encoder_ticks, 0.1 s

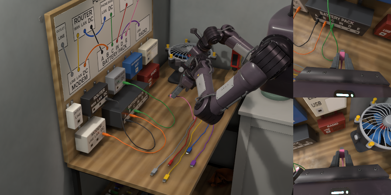R joints 16 10 3 104 -60 -81 66, 590 -240 193, 56 -5 -82, -10 -99 -2, 16. L joints 37 6 -63 84 -1 -92 83, 554 -31 125, 53 23 -82, 40 -92 -1, 16. Torso joints 811. Base. Camera -254 1436 1085, 47 -72 -50, -84 -54 -1
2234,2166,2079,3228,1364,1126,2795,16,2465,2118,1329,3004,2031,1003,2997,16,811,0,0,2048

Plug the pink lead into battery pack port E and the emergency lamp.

2238,2167,2058,3231,1373,1114,2802,0,2455,2133,1340,3021,2029,1008,2993,0,811,0,-6,2040
